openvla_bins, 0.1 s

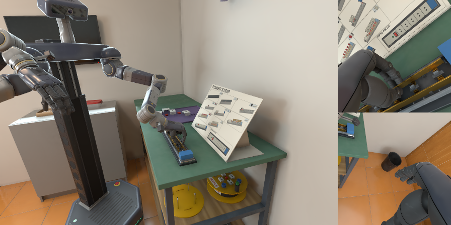R -368 -14 545, 7 94 33, 93 6 -35, 96, tips 15 -12 123, 21 106 124, 4 106 125, -13 107 122, -28 104 102. L 58 150 840, 24 86 45, -92 36 -19, 1, tips 14 -38 124, 23 -53 125, 6 -55 125, -10 -43 56, -22 -42 51. Base. Camera 454, -6 -94 -33

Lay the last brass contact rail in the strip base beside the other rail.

128 128 128 128 128 128 255 128 128 128 128 128 128 128 128 128 128 128 128 128 128 128 128 128 128 128 128 128 33 128 132 128 129 124 128 128 125 128 128 129 131 129 129 131 128 128 128
